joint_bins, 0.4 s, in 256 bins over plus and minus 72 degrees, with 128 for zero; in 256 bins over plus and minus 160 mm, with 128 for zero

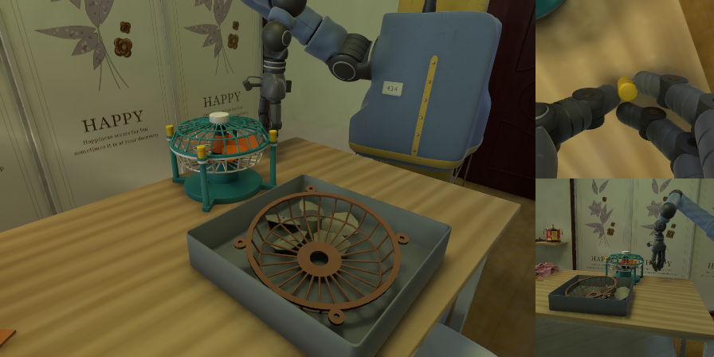R joints 143 47 -129 138 -73 25 -56, 513 -291 87, -2 -8 -100, -68 -73 7, 2, tips 0 -15 176, 15 17 178, -15 3 175. Torso joints 460. Base. Camera 1295 236 384, -75 -51 -43, -56 83 -1

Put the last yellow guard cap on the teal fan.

140 127 127 116 118 138 75 0 128 135 125 128 123 126 128 123 126 128 128 128 128
